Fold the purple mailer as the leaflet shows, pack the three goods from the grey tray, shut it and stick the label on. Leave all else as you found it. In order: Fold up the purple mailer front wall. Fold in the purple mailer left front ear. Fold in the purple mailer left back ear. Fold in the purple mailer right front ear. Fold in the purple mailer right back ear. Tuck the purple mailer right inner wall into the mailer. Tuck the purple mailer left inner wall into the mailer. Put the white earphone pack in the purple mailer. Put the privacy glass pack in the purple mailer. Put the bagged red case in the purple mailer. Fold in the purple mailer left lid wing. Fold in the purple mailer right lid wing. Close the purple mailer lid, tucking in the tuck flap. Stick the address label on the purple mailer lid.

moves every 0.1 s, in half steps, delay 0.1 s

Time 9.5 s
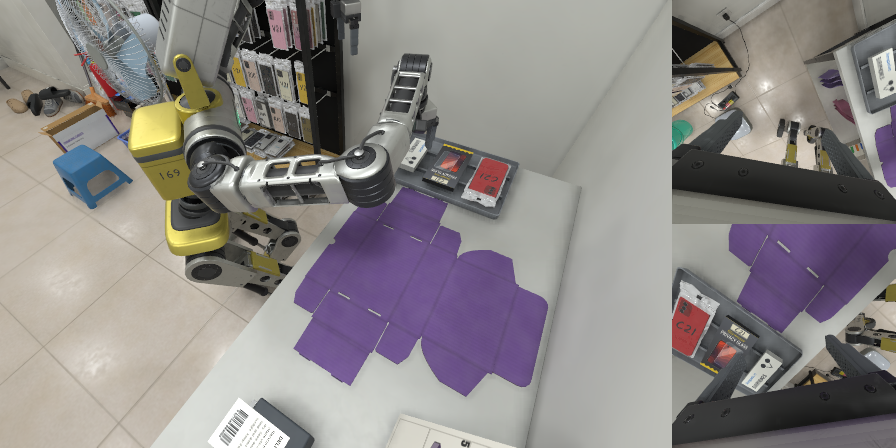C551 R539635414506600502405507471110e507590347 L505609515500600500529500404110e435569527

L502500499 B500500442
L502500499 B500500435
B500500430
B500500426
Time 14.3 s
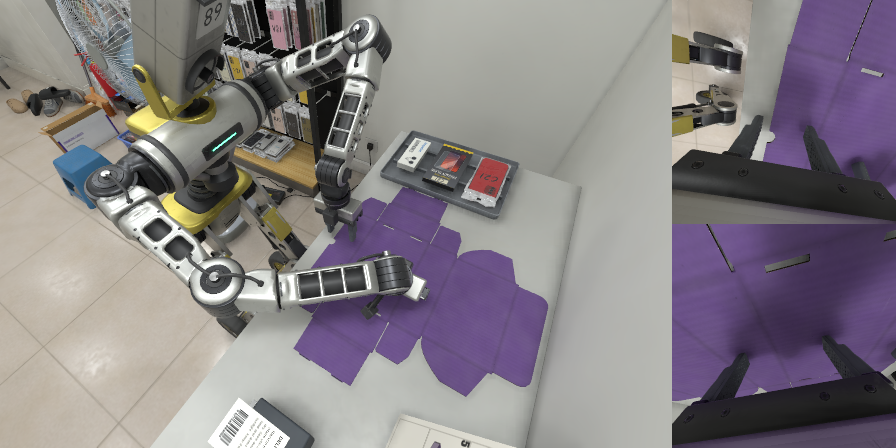C551 R532672344525588540415500553102e446618314 L496672380506600496585493448057e513574436

R498548501 L511514492
L516508491
R494548502 L519506489
R492548503 L522504487499500498497
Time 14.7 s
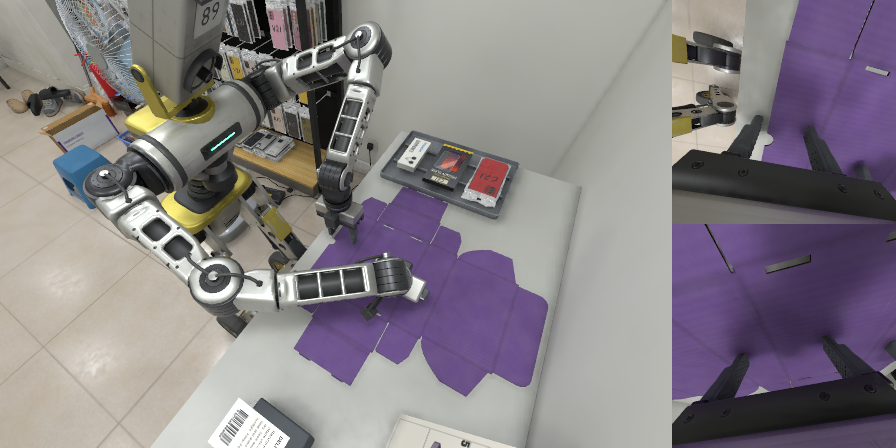C551 R532673344526587541415500553102e446619314 L497674379505600497585494448058e515578436

R489548505 L519498489498500497500
R487548506 L514490492495500493500
R487548509 L517480490492500489500
L521472488491500484500
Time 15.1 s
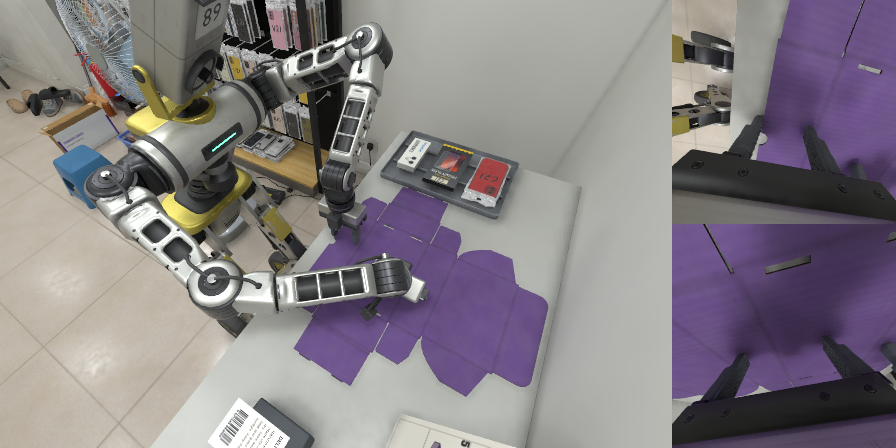C551 R531672344526587542415500553101e446620314 L498673378506600496585492447057e515578436

L524468485490500483500
R489548508 L526468484488500484500
L530468484488498484500
L533468481490498485492
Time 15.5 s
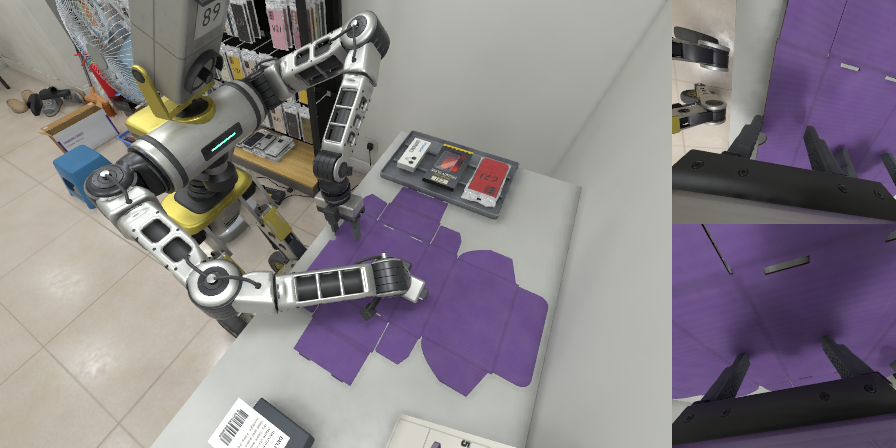C551 R531673344526587541415500553100e446620314 L499667377514599491584483448058e513574438

L542464476
L553460468493500490488
R489548508 L566470461
L572488456492498496495
